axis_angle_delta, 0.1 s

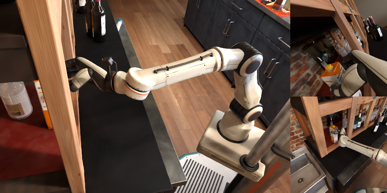R 670 585 176, 60 73 -34, 78 -62 4, 62, tips 22 22 177, 29 106 178, 5 105 178, -18 104 173, -39 103 155. Camera 160 938 681, 31 -66 -68, -86 -51 10

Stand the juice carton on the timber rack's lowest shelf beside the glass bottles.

position: 0.0 0.0 0.0; rotation: 0.44 0.88 -0.18 0.2; gripper: 6.4; thumb: 0.0 -0.1 0.0; index: 0.0 0.1 0.0; middle: 0.0 0.1 0.0; ring: 0.0 0.1 0.0; little: 0.0 0.2 0.0
